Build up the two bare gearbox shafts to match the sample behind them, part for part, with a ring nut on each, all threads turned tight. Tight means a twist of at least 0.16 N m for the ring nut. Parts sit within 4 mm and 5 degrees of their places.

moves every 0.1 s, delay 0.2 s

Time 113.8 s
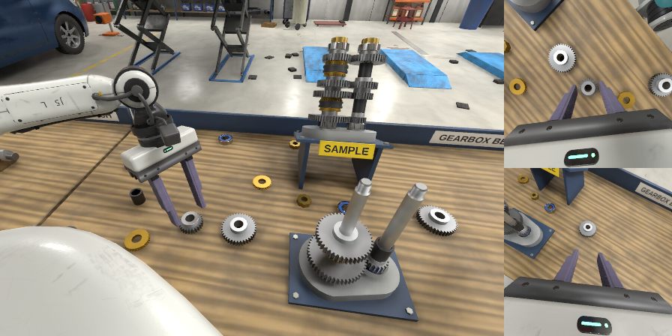C540 R620577303486583554597501525047e623531192 L469601335518597484433500426054e390536311 E540540

hold
hold
L500507500
L500514500
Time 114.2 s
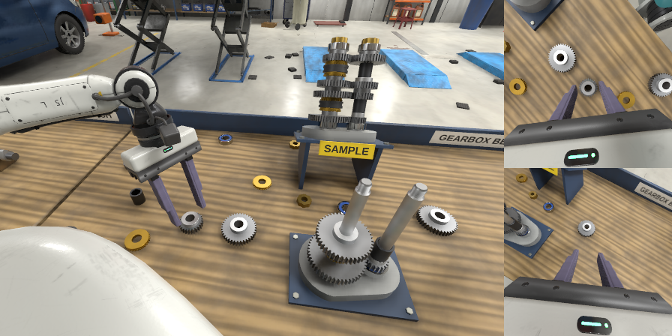C540 R620577303486583554597500525047e623531192 L469601335518597484433500426054e391536311 E540540

L500514501
L500510501
hold
hold
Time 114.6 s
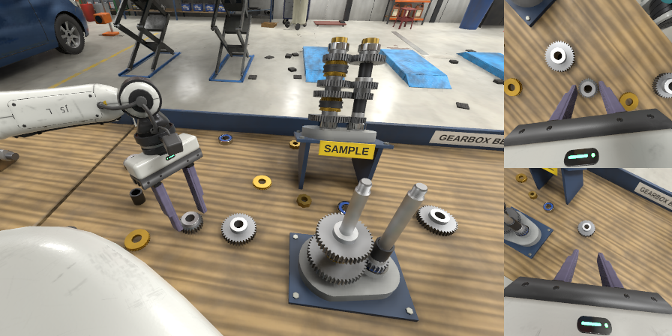C540 R620577303486583554597500525047e623531192 L469606335518597484433500426054e391536311 E540540

L500500500500500500460
L500500500500500500460
L500500500500500500460
hold
L500500500500500500463
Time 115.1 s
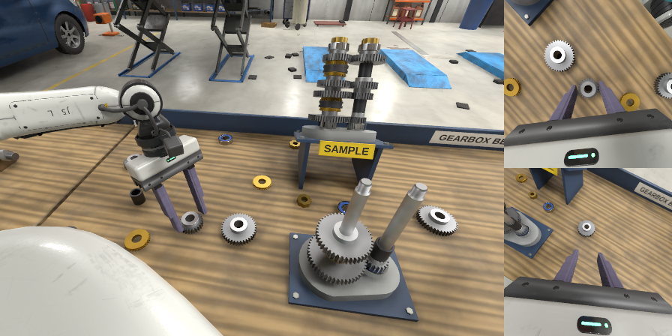C540 R620577303486583554597500525047e623531192 L469606335518597484433500426047e391536311 E540540

hold
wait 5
L500487500
L501474499
L505466498
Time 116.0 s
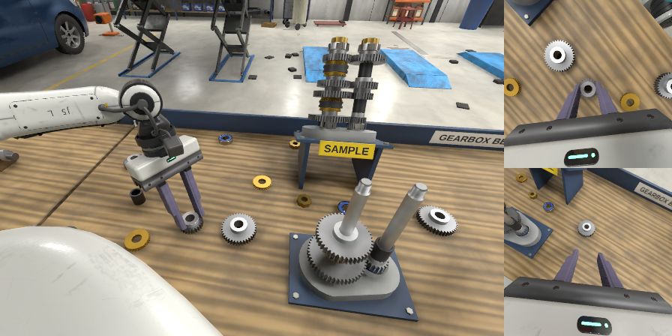C540 R620577303486583554597500525047e623531192 L469606335518597484433500426038e391536311 E540540

L512463496
L523463493
L531464490500499500500
L535465489
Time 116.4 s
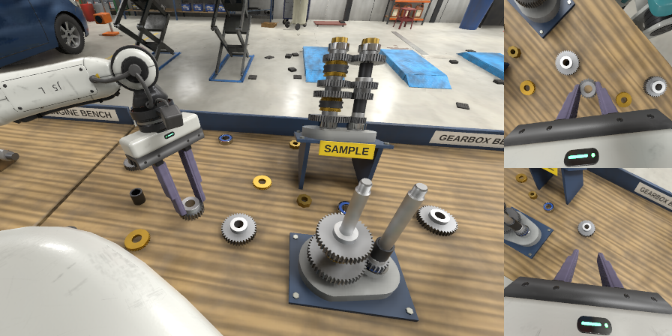C540 R620577303486583554597500525047e623531192 L473591334518597484433500426038e392536313 E540540

L536465489500499500500
L537465488e533485526
L537464488500499499500
L536464488500498499500
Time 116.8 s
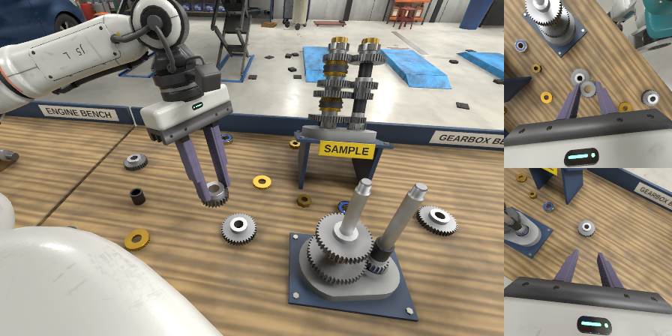C540 R620577303486583554597500525047e623531192 L488576329518597484434500425038e404533325 E540540

L536465488
L536465489
L537465488500499500500
L539468487
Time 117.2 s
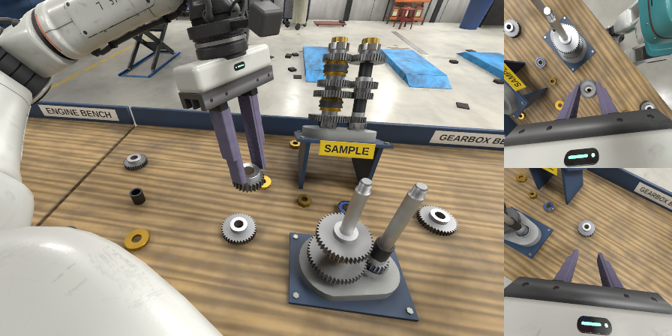C540 R620577303487583554597500525047e623531192 L504560324518597484435500424038e420525334 E540540

L541472487500499499500e542477505
L543478486e541477501
L545484485500499499500
L547491484
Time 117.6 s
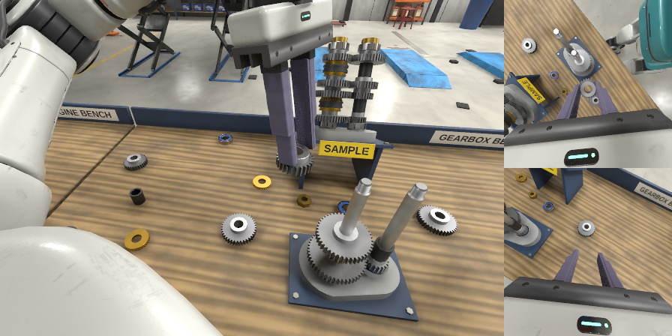C540 R620577303487583554597500525047e623531192 L521548318518597485436500423038e439515338 E540540

L549496484500498499500
L549499484
L547500485
L539501487500499499500
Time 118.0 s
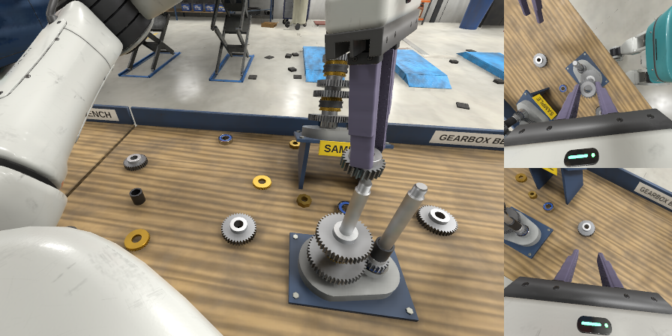C540 R620577303486583554597500525047e623531192 L542544311518597485438499422038e459508337 E540540

L529501491
L515500496
hold
R500500500 L500499500
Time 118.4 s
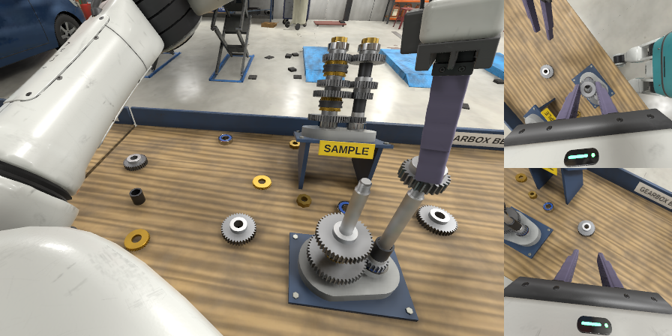C540 R620577303486583554597500525047e623531192 L557545306519597485439499421038e475506333 E540540

hold
hold
L500506500
L500513501
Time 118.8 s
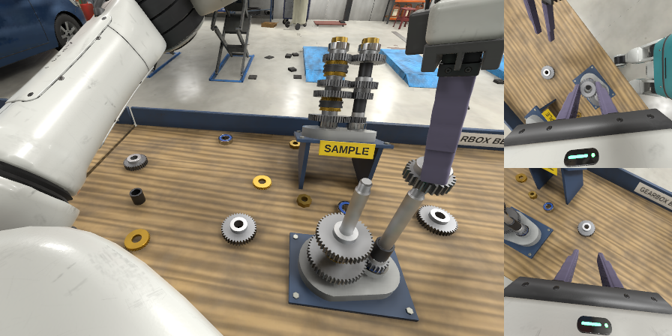C540 R620577303486583554597500525047e623531192 L558545306519597485439500421038e476506333 E540540

L499517501e497504503
L499517500
L499519500
L500524500
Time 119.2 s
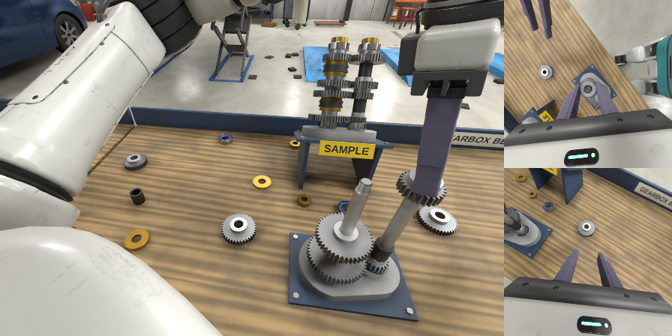C540 R620577303486583554597500525047e623531192 L558551306519597485439500421038e475508334 E540540

L500532500
L500539500
L500541500
L500539500
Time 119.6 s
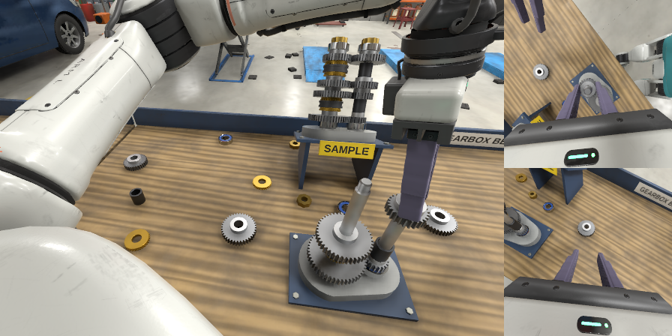C540 R620577303486583554597500525047e623531192 L558563306519597485439500421038e474513336 E540540

L500530500
L500521500500500500510
L499511500500500500508
hold
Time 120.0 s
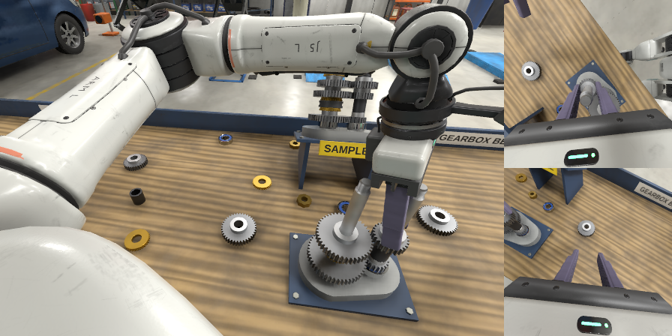C540 R620577303486583554597500525047e623531192 L558580306519597485439500421038e473522339 E540540

hold
L500500500
hold
hold
L500484500
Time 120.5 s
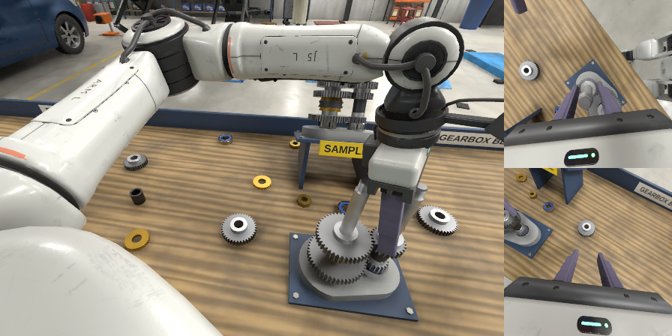C540 R620577303486583554597500525047e623531192 L558581306519597485439500421046e473522339 E540540

L500467500
L500454500e503475493
L500449500
L497446501
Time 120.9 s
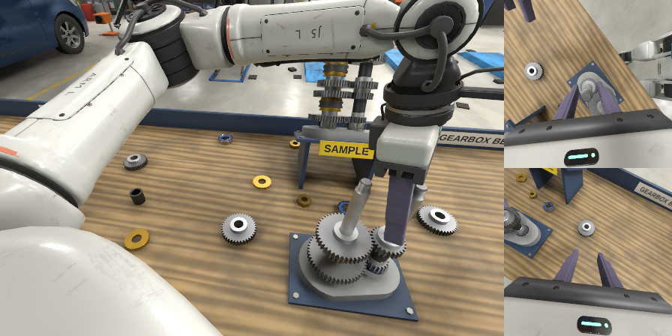C540 R620577303486583554597500525047e623531192 L558568306519597485439500421046e474516337 E540540

L492449502500499500508
L477464509499498499500
L463483515498498497500
L455503519498497497500
